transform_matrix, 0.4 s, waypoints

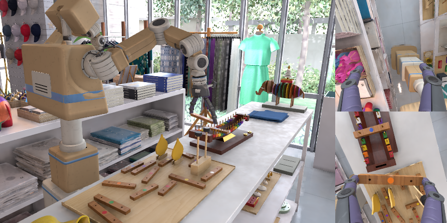R 318 -554 184, 16 -4 -99, -25 -97 0, 126, tips 0 -80 143, 0 78 144. L 332 240 255, 0 0 -100, 0 -100 0, 126, tips 0 75 146, 0 -74 147. Base. Camera -599 -1217 498, 70 67 -25, 69 -72 1
right matrix: 0.956 -0.246 0.159 0.318 -0.243 -0.969 -0.041 -0.554 0.165 0.001 -0.986 0.184; gripper: 0.126; thumb: 0.000 -0.080 0.143; index: 0.000 0.078 0.144
left matrix: 1.000 0.001 -0.001 0.332 0.001 -1.000 0.000 0.240 -0.001 0.000 -1.000 0.255; gripper: 0.126; thumb: 0.000 0.075 0.146; index: 0.000 -0.074 0.147
base: 0.000 0.000 0.000

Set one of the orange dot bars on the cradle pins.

right matrix: 0.985 0.014 0.170 0.397 0.014 -1.000 0.003 -0.523 0.170 0.000 -0.985 0.143; thumb: 0.000 -0.062 0.149; index: 0.000 0.054 0.151
left matrix: 1.000 0.001 -0.001 0.332 0.001 -1.000 -0.001 0.240 -0.001 0.001 -1.000 0.255
